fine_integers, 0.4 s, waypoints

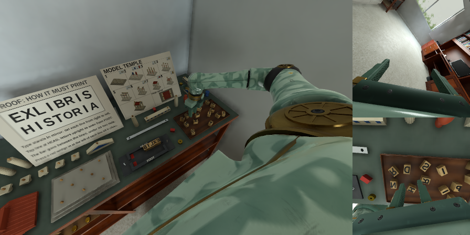R 417 -399 866, -2 0 -100, 20 -98 -1, 32. L -32 376 626, -91 34 -25, 10 75 65, 110. Base. Head -38 51. Camera 121 -47 1382, 49 -39 -78, -62 -79 0
41743,-39891,86563,-31218,-3084,258,3181,-3247,37631,62650,3549,-18591,-7678,11000,0,0,0,-6632,8927

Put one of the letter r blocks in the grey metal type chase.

41668,-44173,85957,-31198,3686,222,3181,-3239,37638,62647,3548,-18592,-7677,11000,-6,-20,-1,-6623,8932
